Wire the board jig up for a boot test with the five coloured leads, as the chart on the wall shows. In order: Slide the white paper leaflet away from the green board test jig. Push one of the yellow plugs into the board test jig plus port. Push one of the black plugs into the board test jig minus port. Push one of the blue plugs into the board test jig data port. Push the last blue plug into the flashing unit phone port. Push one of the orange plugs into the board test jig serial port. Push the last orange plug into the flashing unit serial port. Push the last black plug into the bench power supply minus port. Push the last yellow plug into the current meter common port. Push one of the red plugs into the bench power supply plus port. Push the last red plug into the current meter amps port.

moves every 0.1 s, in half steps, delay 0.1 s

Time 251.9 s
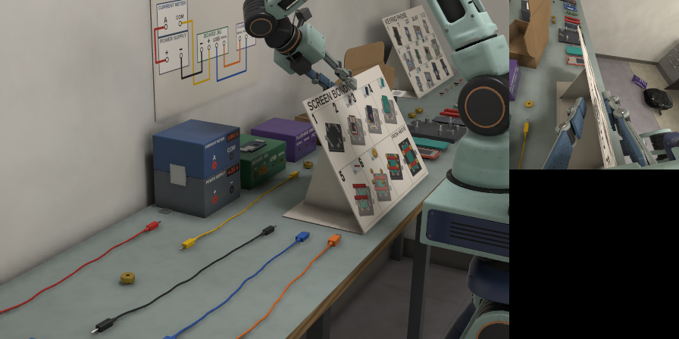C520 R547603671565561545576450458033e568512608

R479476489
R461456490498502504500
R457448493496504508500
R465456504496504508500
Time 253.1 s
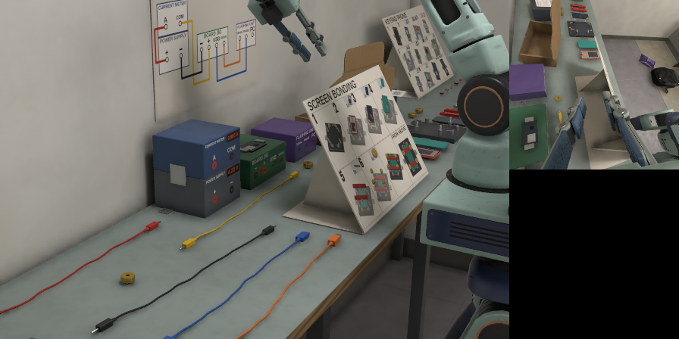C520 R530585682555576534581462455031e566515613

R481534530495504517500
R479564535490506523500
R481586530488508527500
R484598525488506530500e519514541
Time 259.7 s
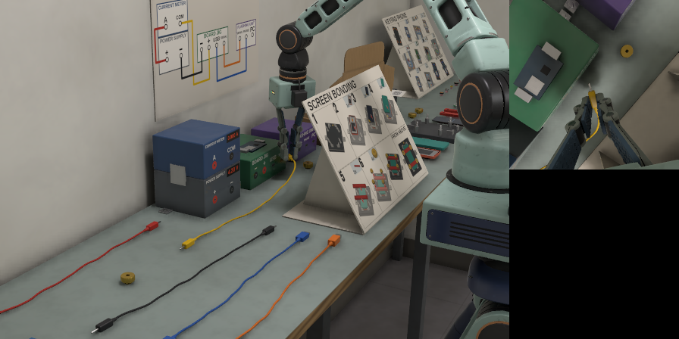C520 R519648689497600507589500545011e582529643

R494494487500452500500
R493492485500448500500
R493492485500448500500
R490500485500450500500e516510513
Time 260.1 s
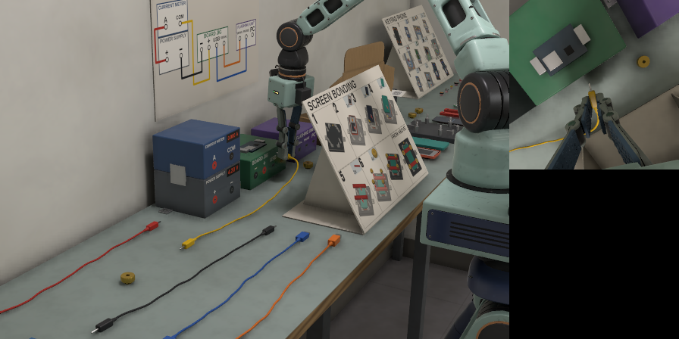C520 R518647686495600505566500575011e585529644

R488526481500460500500
R488550481500474500500
R489548486500488500500
R494532492500496500500
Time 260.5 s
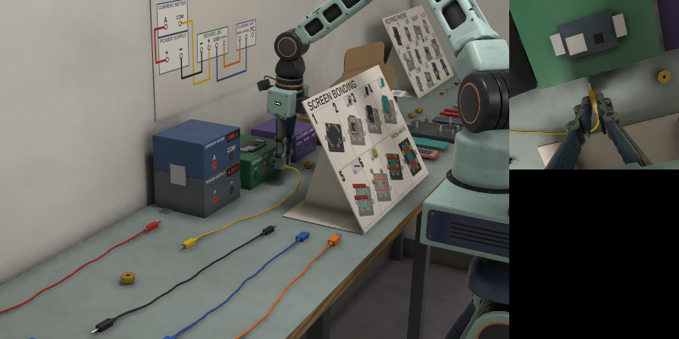C520 R515655682494600504549500587011e584534647

R498516497
hold
hold
hold
R497498502
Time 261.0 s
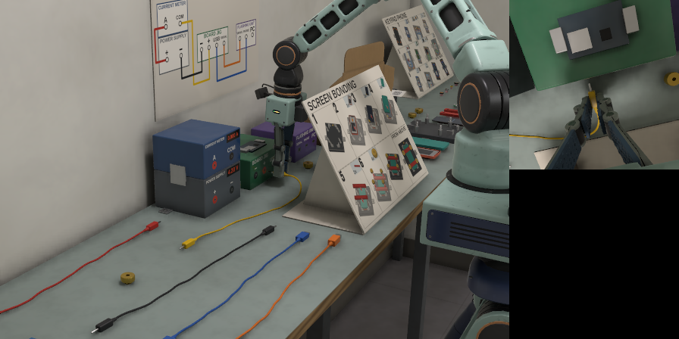C520 R515657682494600504548500588011e583535648

R493498508
R492498506
R494500505
R492498506
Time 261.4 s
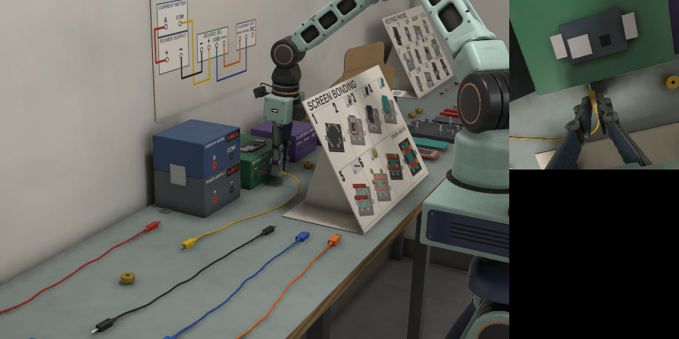C520 R513656683494600504548500587011e582536648

R489500506
R483500508
R479500512
R474498515
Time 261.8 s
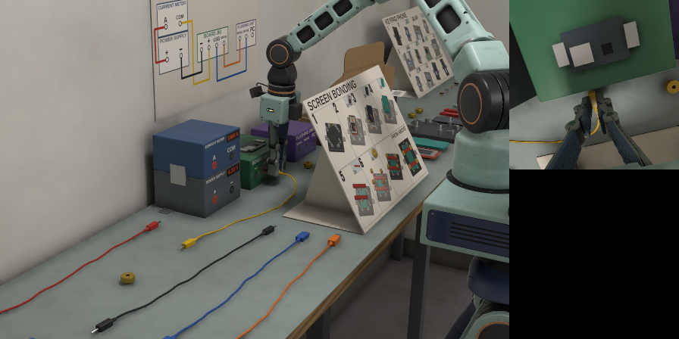C520 R511656685495600503548500587011e580538649

R474498515
R476498514
R483498508
R492498503
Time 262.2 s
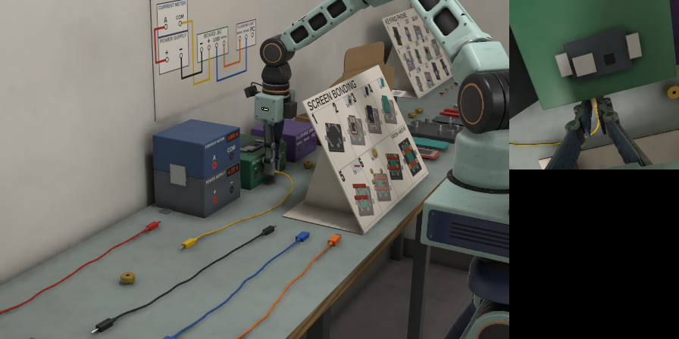C520 R509656685496600503548500587011e578540650

R502498499502500506500
R503498498
R503498498
hold
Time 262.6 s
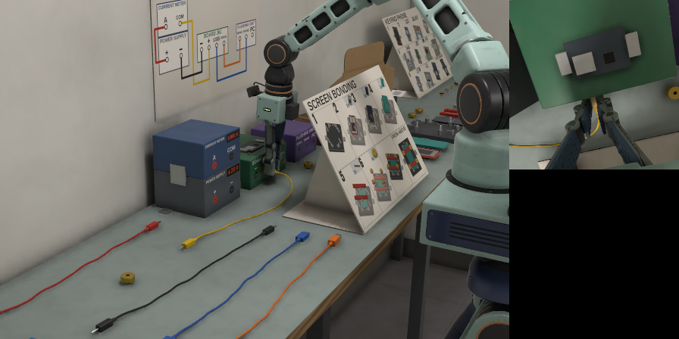C520 R510657685493600504549500587011e580538649

hold
R500500500
hold
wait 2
R502500499500500500514
